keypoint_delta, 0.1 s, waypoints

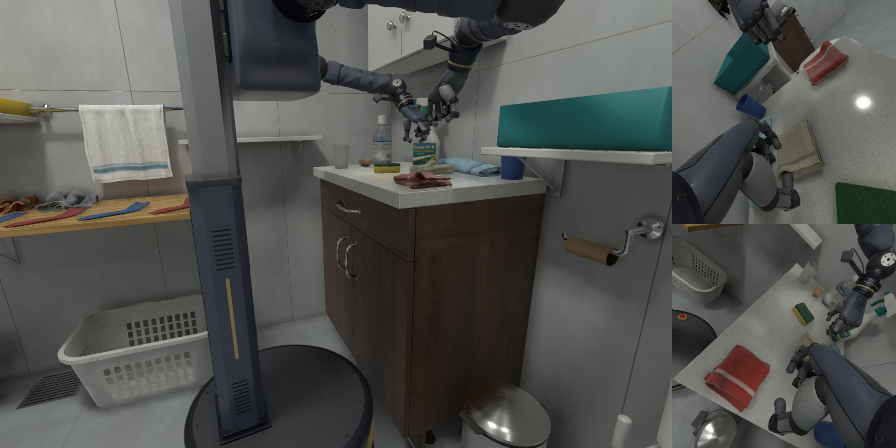R 279 -14 902, 6 99 -16, -32 17 93, 25, tips 16 20 107, 17 75 108, 7 44 74, -10 40 66, -21 39 60. L 279 39 1196, 10 99 5, -48 0 88, 24, tips 17 -20 106, 16 -75 108, 6 -43 74, -10 -40 66, -22 -39 59. Base. Camera 1000, -1 26 97, 100 3 0

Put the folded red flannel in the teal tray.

R468546522501498495501500495t500500499i500499500m500500500r500500500l500500500 L500501501499500503503499495t500500501i500500500m500500500r500500500l500500500 B500500500
